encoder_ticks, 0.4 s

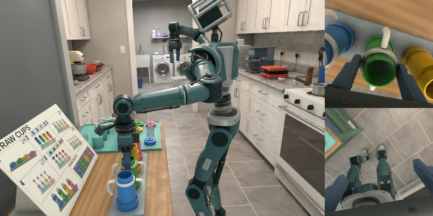R joints 127 46 -92 121 -55 98 -103, 316 -156 371, 0 0 -100, 0 -100 0, 110. L joints 108 115 -111 81 -97 85 -3, 190 694 108, 0 0 -100, 48 -87 0, 59. Torso joints 472. Base. Camera -205 1281 522, 38 -87 -30, -92 -39 -3
3497,2576,1004,3422,1427,3165,871,110,3282,3352,787,2970,945,3011,2014,59,472,0,0,2048

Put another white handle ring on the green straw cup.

3497,2577,1004,3422,1427,3165,871,110,3282,3353,786,2970,946,3009,2014,72,472,0,0,2048
